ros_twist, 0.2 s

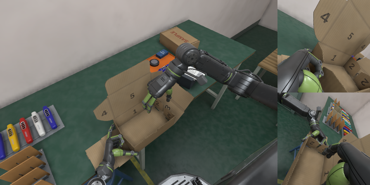R 410 -4 919, 0 5 -100, 1 100 5, 85, tips 15 -3 125, 24 96 125, 6 97 125, -10 41 66, -22 39 59. L 400 151 786, 9 -96 -27, -99 -7 -8, 96, tips 14 27 117, 20 -35 72, -1 -146 108, -10 -40 66, -20 -38 58. Base. Camera 117 237 1445, 56 -30 -77, -50 -87 -3

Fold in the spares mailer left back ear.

right_twist: {linear: {x: 0.000, y: 0.000, z: 0.000}, angular: {x: 0.00, y: 0.00, z: 0.00}}
right_gripper: {position: 0.085}
right_thumb: {thumb_x: 0.000, thumb_y: 0.000, thumb_z: 0.000}
right_index: {index_x: 0.000, index_y: 0.000, index_z: 0.000}
right_middle: {middle_x: 0.000, middle_y: 0.000, middle_z: 0.000}
right_ring: {ring_x: 0.000, ring_y: 0.000, ring_z: 0.000}
right_little: {little_x: 0.000, little_y: 0.000, little_z: 0.000}
left_twist: {linear: {x: -0.002, y: 0.000, z: -0.003}, angular: {x: 0.00, y: 0.00, z: 0.00}}
left_gripper: {position: 0.088}
left_thumb: {thumb_x: 0.000, thumb_y: 0.000, thumb_z: 0.000}
left_index: {index_x: 0.000, index_y: 0.000, index_z: 0.000}
left_middle: {middle_x: 0.011, middle_y: 0.017, middle_z: 0.012}
left_ring: {ring_x: 0.000, ring_y: 0.000, ring_z: 0.000}
left_little: {little_x: 0.000, little_y: 0.000, little_z: 0.000}
cmd_vel: {linear: {x: 0.000, y: 0.000}, angular: {z: 0.00}}
